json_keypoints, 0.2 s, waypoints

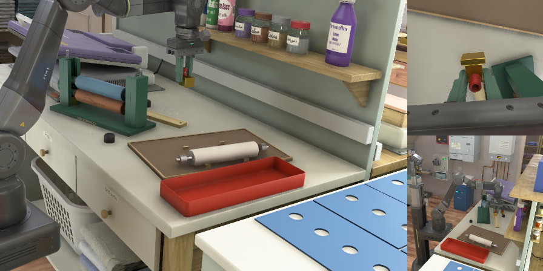R 640 -52 172, -1 1 -100, -100 3 1, 24. Camera -444 -1162 570, 69 64 -35, 70 -71 7
{"arm": {"points": [640.7, -52.5, 292.1, 661.5, -52.5, 172.0, 617.9, -51.1, 172.3]}}

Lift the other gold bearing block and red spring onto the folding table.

{"arm": {"points": [657.1, -67.5, 236.9, 666.9, -68.1, 116.9, 647.0, -66.4, 116.9]}}
